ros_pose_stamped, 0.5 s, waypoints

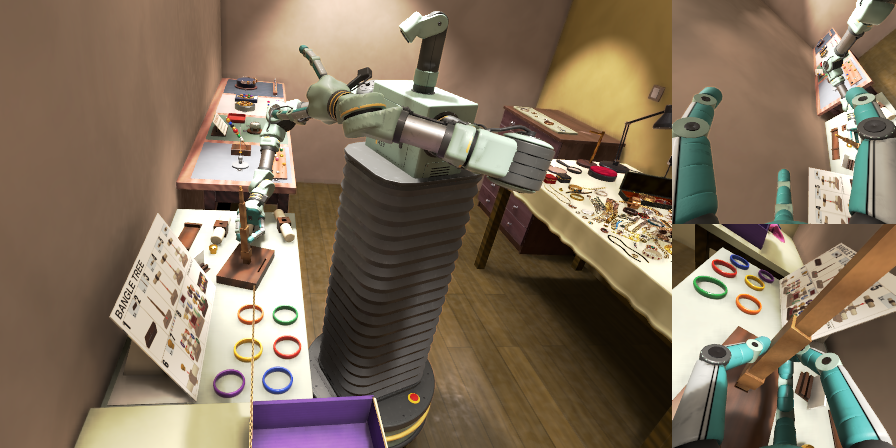R 495 -171 128, 54 78 -32, 83 -56 4, 11, tips 0 -25 146, 4 6 146, -6 6 141. L 445 120 669, 1 -100 -7, -92 2 -40, 142, tips 0 82 147, 71 -41 147, -71 -41 147. Base. Camera 852 984 890, -45 -74 -49, -88 46 11
right_pose: {position: {x: 0.4948, y: -0.1714, z: 0.1275}, orientation: {x: -0.711, y: -0.392, z: -0.523, w: 0.260}}
right_gripper: {position: 0.0114}
right_thumb: {thumb_x: 0.0000, thumb_y: -0.0252, thumb_z: 0.1460}
right_index: {index_x: 0.0038, index_y: 0.0062, index_z: 0.1457}
right_middle: {middle_x: -0.0060, middle_y: 0.0061, middle_z: 0.1415}
left_pose: {position: {x: 0.4450, y: 0.1198, z: 0.6685}, orientation: {x: 0.405, y: -0.609, z: 0.573, w: 0.371}}
left_gripper: {position: 0.1421}
left_thumb: {thumb_x: 0.0000, thumb_y: 0.0820, thumb_z: 0.1466}
left_index: {index_x: 0.0711, index_y: -0.0411, index_z: 0.1465}
left_middle: {middle_x: -0.0711, middle_y: -0.0410, middle_z: 0.1465}
base: {forward: 0.0000, left: 0.0000, turn_left: 0.000}

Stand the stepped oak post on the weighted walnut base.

right_pose: {position: {x: 0.4861, y: -0.1733, z: 0.1257}, orientation: {x: -0.693, y: -0.398, z: -0.547, w: 0.249}}
right_gripper: {position: 0.0256}
right_thumb: {thumb_x: -0.0010, thumb_y: 0.0100, thumb_z: 0.1240}
right_index: {index_x: -0.0177, index_y: -0.0244, index_z: 0.1186}
right_middle: {middle_x: 0.0188, middle_y: -0.0109, middle_z: 0.1167}
left_pose: {position: {x: 0.4452, y: 0.1197, z: 0.6685}, orientation: {x: 0.404, y: -0.608, z: 0.573, w: 0.371}}
